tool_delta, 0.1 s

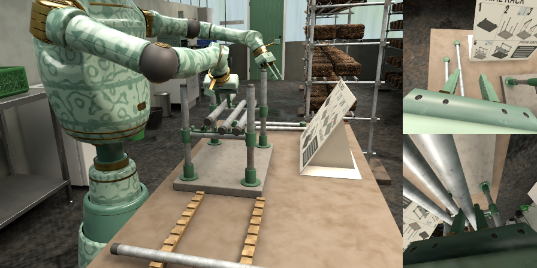R 74 255 1143, 15 84 52, -96 0 28, 21. L 334 218 1490, 50 81 -30, -52 0 -85, 44. Base. Camera 483, -1 30 95, 100 4 0

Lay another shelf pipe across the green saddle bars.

R503500503500500500479 L500500500 B500500500
